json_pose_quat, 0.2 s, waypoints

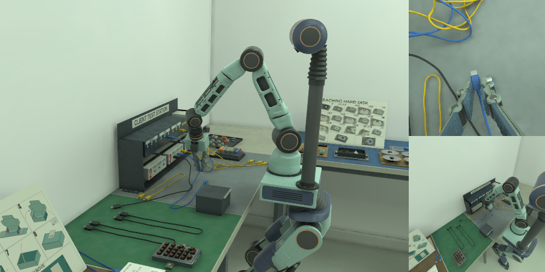R 420 -37 877, 1 -38 -93, -100 -1 0, 15. Base. Camera -173 1665 1536, 31 -91 -27, -95 -33 2
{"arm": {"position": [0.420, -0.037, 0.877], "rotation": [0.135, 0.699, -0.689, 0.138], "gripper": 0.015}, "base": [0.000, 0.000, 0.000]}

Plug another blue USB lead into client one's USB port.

{"arm": {"position": [0.399, -0.129, 0.937], "rotation": [0.135, 0.701, -0.687, 0.135], "gripper": 0.000}}
